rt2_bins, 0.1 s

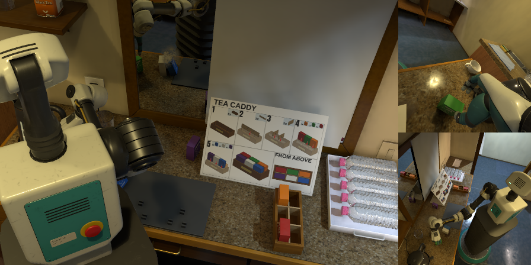R 526 -104 128, 0 0 -100, 14 99 0, 52, tips 15 13 124, 24 80 125, 6 81 125, -10 40 66, -22 39 60. Base. Camera -645 16 1230, 64 -35 -68, -45 -89 3

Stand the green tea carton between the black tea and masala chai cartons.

0 129 128 128 128 128 128 116 128 128 128 128 128 128 128 128 128 128 128 128 128 128 128 128 128 128
